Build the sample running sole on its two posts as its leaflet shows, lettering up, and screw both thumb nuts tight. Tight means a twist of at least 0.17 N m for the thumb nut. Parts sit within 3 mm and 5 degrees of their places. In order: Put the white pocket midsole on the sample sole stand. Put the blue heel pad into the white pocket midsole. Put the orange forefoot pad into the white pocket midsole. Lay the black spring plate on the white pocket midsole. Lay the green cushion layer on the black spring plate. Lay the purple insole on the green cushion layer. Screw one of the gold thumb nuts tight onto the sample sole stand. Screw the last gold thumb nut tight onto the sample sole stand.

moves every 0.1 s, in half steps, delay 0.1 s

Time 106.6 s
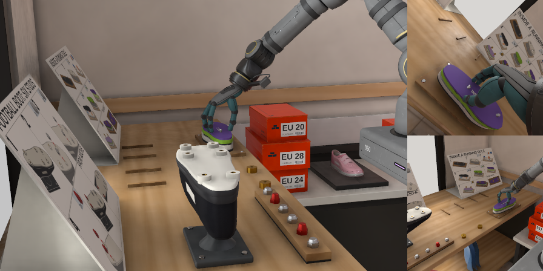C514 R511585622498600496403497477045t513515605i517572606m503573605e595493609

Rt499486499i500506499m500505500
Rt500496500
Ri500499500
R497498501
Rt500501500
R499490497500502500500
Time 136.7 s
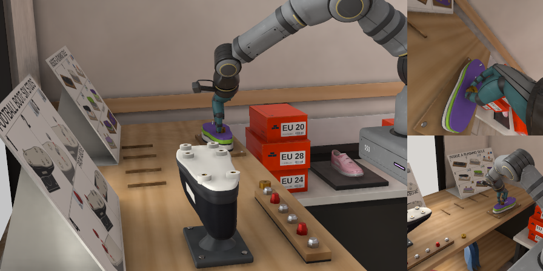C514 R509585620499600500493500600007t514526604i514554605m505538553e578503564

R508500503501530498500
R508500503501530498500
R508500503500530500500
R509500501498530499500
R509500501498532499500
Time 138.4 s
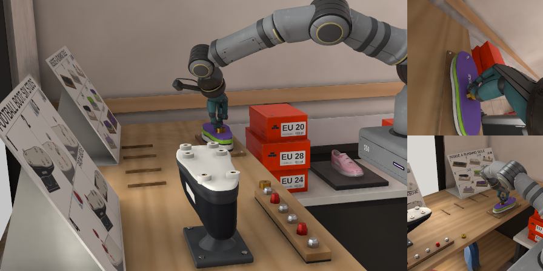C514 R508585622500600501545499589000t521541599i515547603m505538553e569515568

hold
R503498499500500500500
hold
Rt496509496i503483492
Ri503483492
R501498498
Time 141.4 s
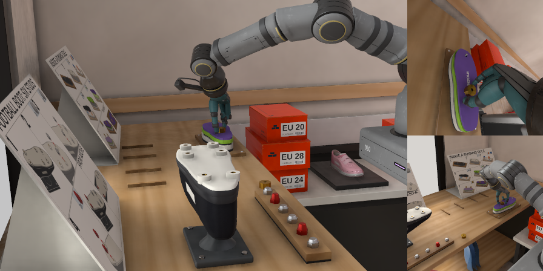C514 R510585620500600500545500589021t513516605i513562605m506537563e570514568

R495498478500470500500t500506499i500493499m500500499
R513498473500460500500t500502500i500499500m499500500
R533498479500456500500t500504499i500493499
R536500514500454500500t501511497i502483496m500500498
R520500554500454500500t502517495i503477494m500500497
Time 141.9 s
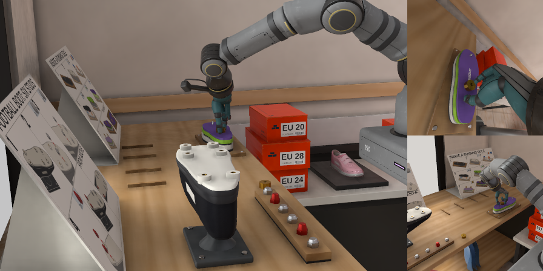C514 R511584616500600500524500597017t513520604i512563606m505537562e575507563

R489500553500456500500t500497501i500502501m500500501
R462500525500456500500t499491503m500500502
R444498502500456500500t501488503
R442500490500456500500t506491502
R476500470499456502500t510494502
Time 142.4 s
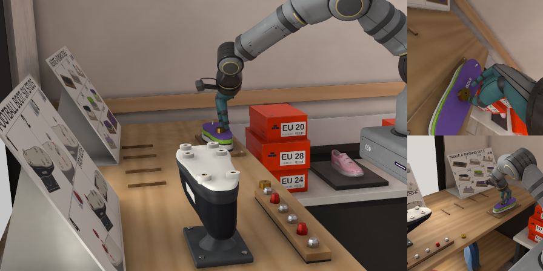C514 R510584624501600500489500599012t501522603i513557606m505537562e578502567

R514502449499456502500t518497503
R530510469500456500500t517499502
R514510497500458500500t516495501
R500502514500472500500t503501500i500498499
Rt497503500
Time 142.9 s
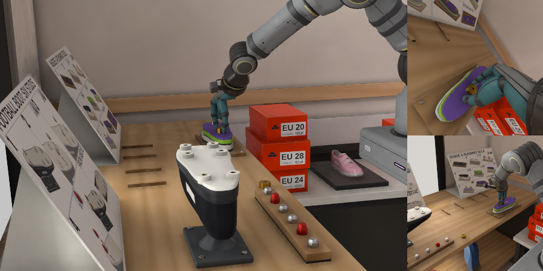C514 R510584619500600500455500589019t517517605i513560606m505537562e584496568

Rt494503500
hold
hold
R500502500t500506499i500496500
hold
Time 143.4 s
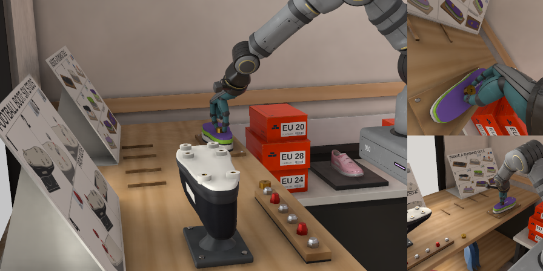C514 R510584620500600500450500586015t513520605i513558605m505537562e584495569

Rt500501500i500496500
Rt500501500i500499500
Rt501511497i501490497m500500499
Rt502521493i502481493m500500497
Rt503527489i504476489
Rt503526490m500500497
Rt504526490i505476490m500500497
R499500502500502500500
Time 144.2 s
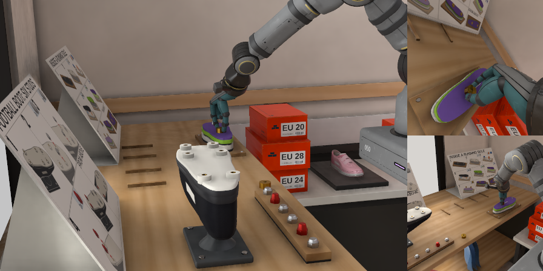C514 R509585620500600500450500586009t512524604i513554604m505537559e584495569

R499500502500510500500m500500497
R500500500500520500500
R500500500500526500500
R502500501500528500500m500500498
R502500501500528500500
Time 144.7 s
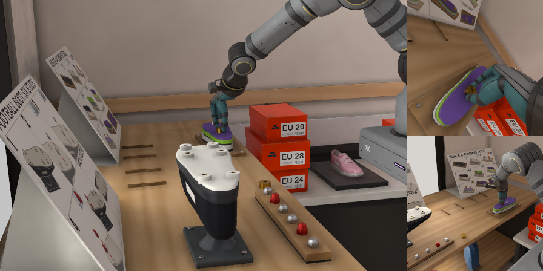C514 R509585620500600500460500592009t509524604i513554605m505537555e583497567

R502500501500530500500
R502500501500530500500t509526489m500501498
R503500502500528500500
R503500502500522500500
R503500502500516500500
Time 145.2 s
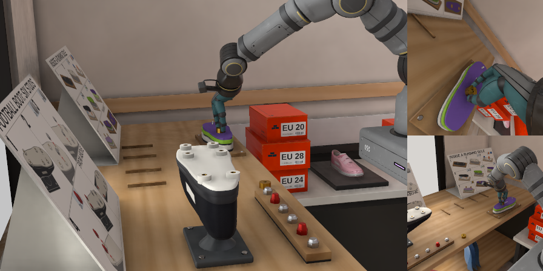C514 R509585620500600500481500598009t507524604i513554605m505538553e580500565

R504500501500512500500t512526490
R504500501500512500500
R504500501500512500500
R503500499501512498500
R503500499501512498500t513527490i504477491
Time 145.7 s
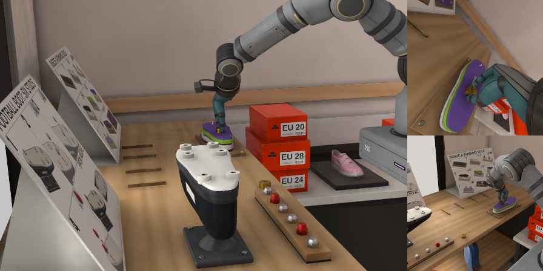C514 R509585620500600500490500599010t508524604i513554605m505538552e579502564

R498500499500510500500
R496500499499510502500
R493500500499508502500
R493500500500508500500i502476489
R493500500500510500500
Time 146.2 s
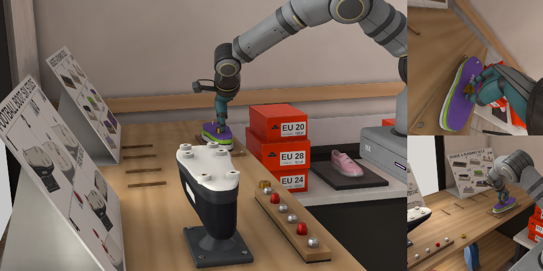C514 R511585620500600500498500600009t511525604i516554605m505538552e578503564

R493500500500516500500
R493500500499522502500t510526489i504478490
R493500500499526502500
R493500500499528502500
R490500501500528500500t512526489i501477489
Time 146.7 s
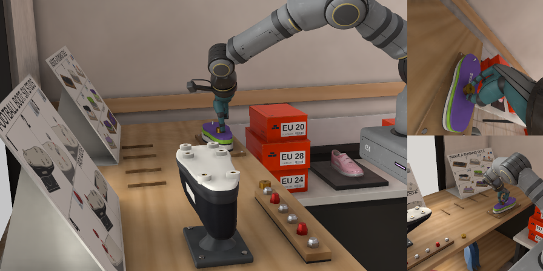C514 R511585620500600500513500599008t510525604i517553605m505538552e575506564

R490500501500528500500
R492500502500528500500
R494500501499530502500t515526489i503478491
R497500501500530500500
R497500501500528500500
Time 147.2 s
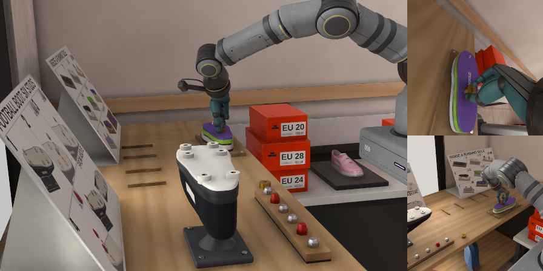C514 R510585620500600500535500594009t512524604i513554605m505538552e572511566

R500500500500518500500
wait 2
R499500502
R499500502500502500500
hold
R499500502500504500500
R499500502500516500500
